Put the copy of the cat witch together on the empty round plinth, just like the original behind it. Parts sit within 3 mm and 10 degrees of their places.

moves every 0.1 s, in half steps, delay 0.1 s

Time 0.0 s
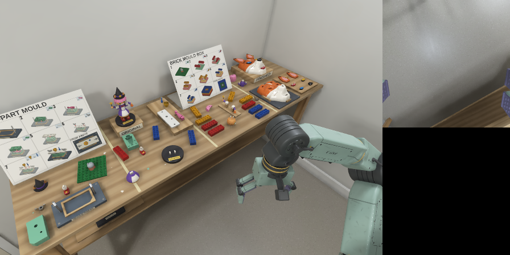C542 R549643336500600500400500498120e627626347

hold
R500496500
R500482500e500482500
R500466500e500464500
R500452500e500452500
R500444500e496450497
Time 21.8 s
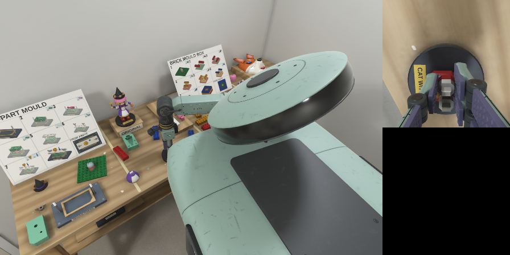C542 R471694430499600500471500596018e562636433

R500510500
R500508500
hold
R500504500
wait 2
R500502500500500500540
R500500500500500500540
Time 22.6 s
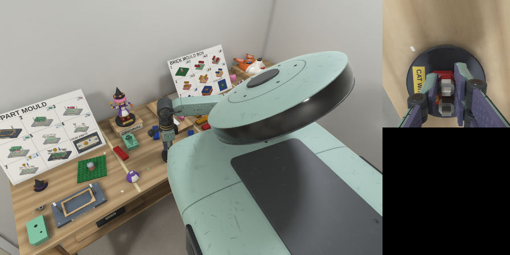C542 R471696430499600500471500596018e562637433

R500500500500500500540
R500496500500500500540
R500478500500500500540
R499458498500500500533
R489448492500506500500
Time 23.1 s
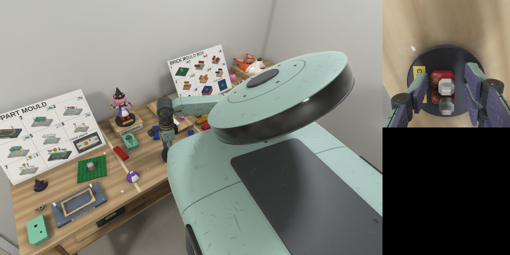C542 R471694430499600500471500596047e562636433

R475452479500514500500
R450462459500534500500
R427474442500554500500
R411484428499572498500e396470522
R406492423499582498500e385488523
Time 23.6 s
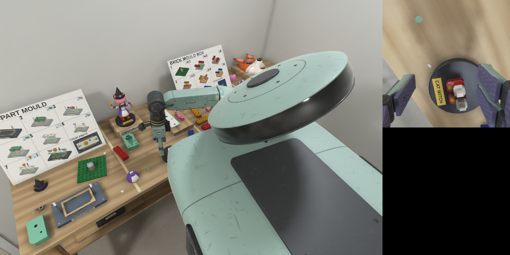C542 R461683423499600500493500600071e551626434

R406496423500586500500e381500519
R406498423500586500500e381502512
R416506429498572501500e392512506
R431518444499554503500e413508499
R456528465501532502500
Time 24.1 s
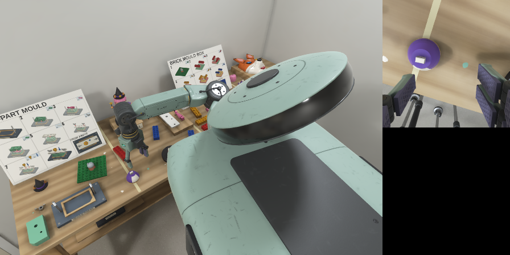C542 R437682403501600500560499580071e520625438

R480532484501516502500
R494524494
R500514500
hold
hold
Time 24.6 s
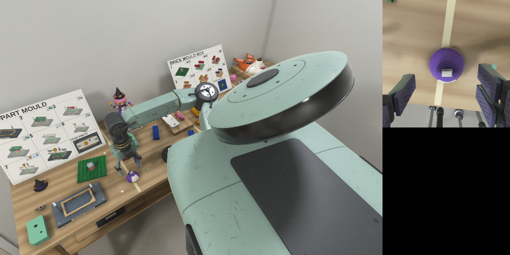C542 R431688398500600501572500569071e512626438

hold
R500516500
R501536502497500499500
R501552502
R501560502
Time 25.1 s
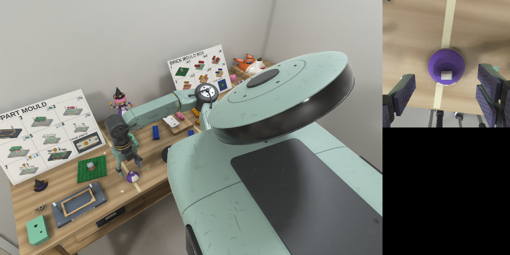C542 R432692398500600500572500569071e512628438

R500554500
R499538498
R500518500
R500506500
hold
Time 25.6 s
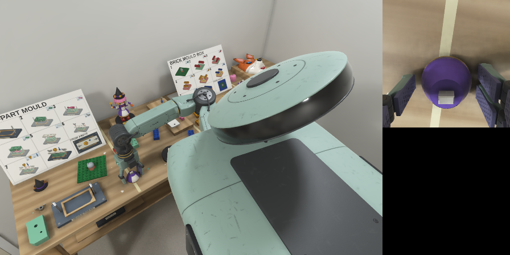C542 R432703398500600499572500569071e511633440

hold
R500498500500500500477
hold
hold
hold
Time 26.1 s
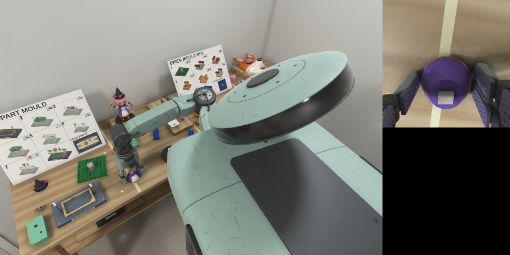C542 R432703398500600499572500569060e512633440

hold
hold
hold
R500500500500500500504
R500490500
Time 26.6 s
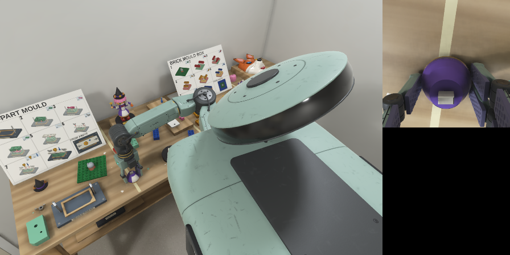C542 R432703398500600499572500569055e512633440

R500468500
R500442500
R503420501
R515414510500504500500
R531424524500508500500
